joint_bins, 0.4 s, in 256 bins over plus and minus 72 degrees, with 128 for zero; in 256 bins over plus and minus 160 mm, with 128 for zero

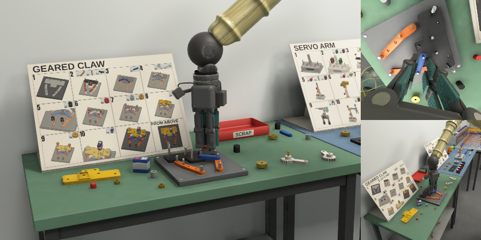R joints 122 20 36 96 -56 -50 29, 784 -106 831, 0 0 -100, 33 -94 0, 19. Torso joints 567. Base. Camera 55 869 1188, 62 -74 -24, -77 -63 -4

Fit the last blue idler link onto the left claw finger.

135 136 123 131 130 126 134 63 128 128 128 128
